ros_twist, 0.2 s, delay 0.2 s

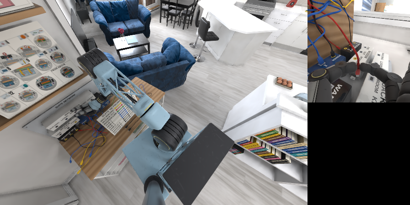R 715 362 1038, 0 92 -40, -14 40 91, 4, tips 0 -16 158, 30 126 155, 0 11 161, -30 126 155. Base. Camera -7 158 1898, 41 -35 -84, -65 -76 0

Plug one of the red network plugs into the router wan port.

twist: {linear: {x: 0.043, y: -0.082, z: -0.101}, angular: {x: 0.38, y: 0.14, z: -0.07}}
gripper: {position: 0.000}
thumb: {thumb_x: 0.000, thumb_y: 0.000, thumb_z: 0.000}
index: {index_x: 0.000, index_y: 0.000, index_z: 0.000}
middle: {middle_x: 0.000, middle_y: 0.000, middle_z: 0.000}
ring: {ring_x: 0.000, ring_y: 0.000, ring_z: 0.000}
cmd_vel: {linear: {x: 0.000, y: 0.000}, angular: {z: 0.00}}
